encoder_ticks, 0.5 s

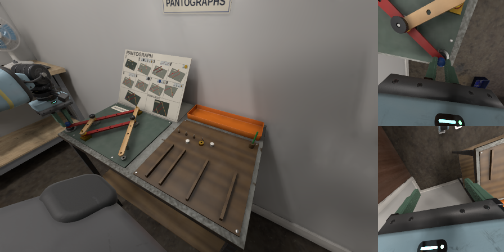R joints 154 48 -88 120 -59 101 -104, 384 -198 228, 0 0 -100, 0 100 0, 110. L joints 117 99 -83 69 -89 92 -115, 304 765 43, 1 -1 -100, -99 -10 -1, 19. Torso joints 328. Base. Head 34 39. Camera 210 48 414, 64 44 -63, 56 -83 0
3798,2598,1050,3417,1382,3196,860,110,3378,3179,1104,2833,1033,3092,745,19,328,0,0,2048,2439,2492

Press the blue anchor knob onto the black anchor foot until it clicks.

3798,2594,1050,3415,1382,3196,861,110,3366,3176,1089,2828,1044,3069,742,0,328,0,0,2048,2439,2492
